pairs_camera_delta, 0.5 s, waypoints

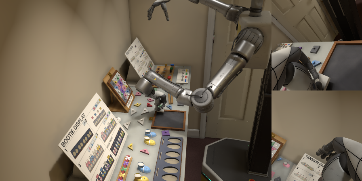R 148 -468 1617, 1 87 49, -94 -15 29, 104, tips 9 -10 133, 25 112 135, 7 113 135, -11 113 131. L 155 114 1548, 10 86 50, -75 40 -53, 0, tips 18 -39 122, 19 -63 124, 7 -47 75, -11 -44 67. Camera 880, -6 -88 -47

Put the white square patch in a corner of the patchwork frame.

R: position x=+0 y=+0 z=+1 | L: position x=-1 y=+10 z=+5 grip=+1 thumb thumb_x=+0 thumb_y=-2 thumb_z=-1 index index_x=+0 index_y=+2 index_z=-1 middle middle_x=+0 middle_y=+0 middle_z=+0 ring ring_x=+0 ring_y=+0 ring_z=-1
